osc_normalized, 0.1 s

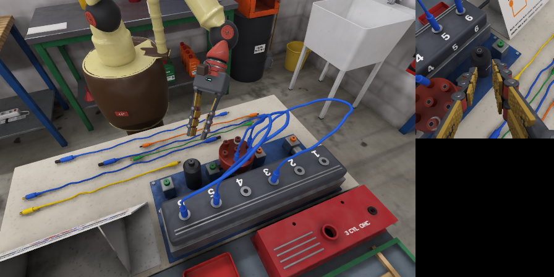R 511 395 180, 63 -26 -73, -39 -92 -1, 26. Base. Camera 949 444 659, -65 -3 -76, -2 100 -2

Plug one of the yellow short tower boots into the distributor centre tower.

[0.003, -0.078, -0.022, 0.082, 0.111, -0.139, 0.61, 0.000, 0.000, 0.000]
